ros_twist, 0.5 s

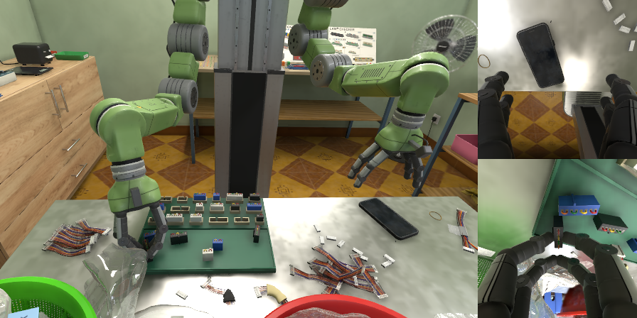R 625 -252 53, 37 17 -91, -42 91 0, 8, tips 19 -11 146, 18 13 146, -18 4 145, -18 -6 145. L 467 301 117, 0 0 -100, 0 -100 0, 126, tips 18 74 147, 18 -74 147, -18 -74 147, -18 74 147. Base. Camera 998 -104 490, -85 6 -51, 5 100 4

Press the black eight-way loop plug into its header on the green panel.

right_twist: {linear: {x: -0.052, y: 0.009, z: 0.053}, angular: {x: 0.00, y: 0.00, z: -0.79}}
right_gripper: {position: 0.000}
right_thumb: {thumb_x: 0.000, thumb_y: 0.000, thumb_z: 0.000}
right_index: {index_x: 0.000, index_y: -0.002, index_z: 0.001}
right_middle: {middle_x: 0.000, middle_y: 0.000, middle_z: 0.000}
right_ring: {ring_x: 0.000, ring_y: 0.000, ring_z: 0.000}
left_twist: {linear: {x: 0.000, y: 0.000, z: 0.000}, angular: {x: 0.00, y: 0.00, z: 0.00}}
left_gripper: {position: 0.126}
left_thumb: {thumb_x: 0.000, thumb_y: 0.000, thumb_z: 0.000}
left_index: {index_x: 0.000, index_y: 0.000, index_z: 0.000}
left_middle: {middle_x: 0.000, middle_y: 0.000, middle_z: 0.000}
left_ring: {ring_x: 0.000, ring_y: 0.000, ring_z: 0.000}
cmd_vel: {linear: {x: 0.000, y: 0.000}, angular: {z: 0.000}}
